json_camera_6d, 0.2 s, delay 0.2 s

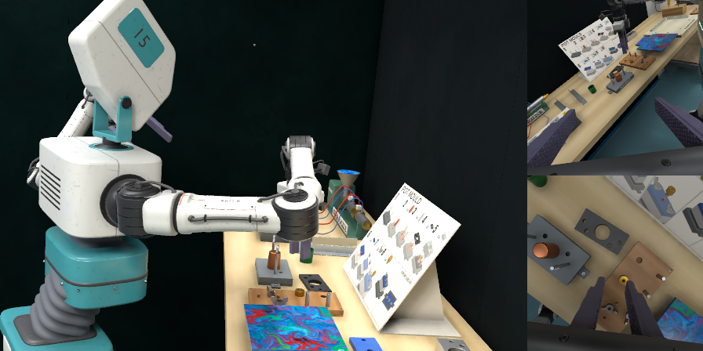R 89 186 1519, 1 97 26, 57 21 -80, 34. L -335 -95 1844, 73 61 -31, -59 32 -74, 128. Base. Camera 1493, 8 -98 -19
{"right": {"position": [0.089, 0.186, 1.519], "rotation": [0.822, -0.159, 0.546, 0.569, 0.207, -0.796], "gripper": 0.034}, "left": {"position": [-0.335, -0.095, 1.844], "rotation": [0.351, -0.722, -0.596, -0.590, 0.324, -0.740], "gripper": 0.128}, "base": [0.000, 0.000, 0.000]}

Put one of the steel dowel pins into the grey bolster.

{"right": {"position": [0.112, 0.234, 1.456], "rotation": [0.938, -0.013, 0.348, 0.342, 0.212, -0.915], "gripper": 0.034}, "left": {"position": [-0.334, -0.095, 1.844], "rotation": [0.352, -0.722, -0.596, -0.590, 0.324, -0.740], "gripper": 0.128}, "base": [0.000, 0.000, 0.000]}
